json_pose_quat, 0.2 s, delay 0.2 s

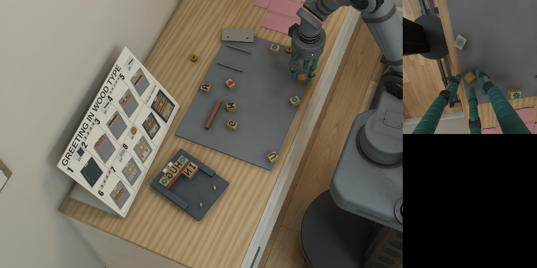R 364 -235 50, 0 0 -100, 84 55 0, 44. Base. Camera 142 825 1644, 24 -40 -88, -91 -41 -6
{"arm": {"position": [0.364, -0.235, 0.050], "rotation": [0.000, -0.476, -0.879, -0.001], "gripper": 0.044}, "base": [0.000, 0.000, 0.000]}

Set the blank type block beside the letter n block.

{"arm": {"position": [0.363, -0.236, 0.033], "rotation": [-0.001, -0.477, -0.879, -0.001], "gripper": 0.036}}
